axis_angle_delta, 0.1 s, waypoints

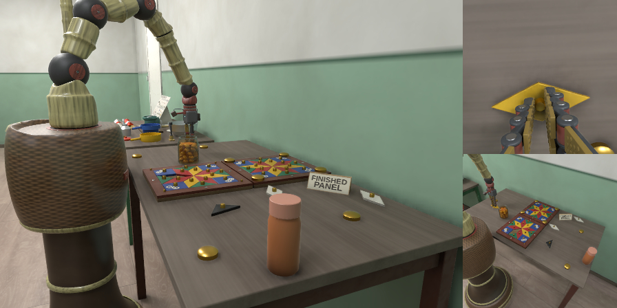R 421 407 32, 0 0 -100, -32 95 0, 12. Base. Camera 524 -1207 371, 6 97 -23, 100 -6 0

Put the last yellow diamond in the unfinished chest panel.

position: 0.1 -0.1 2.2; rotation: -0.98 -0.03 -0.18 0.1; gripper: 0.0
base: 0.0 0.0 0.0
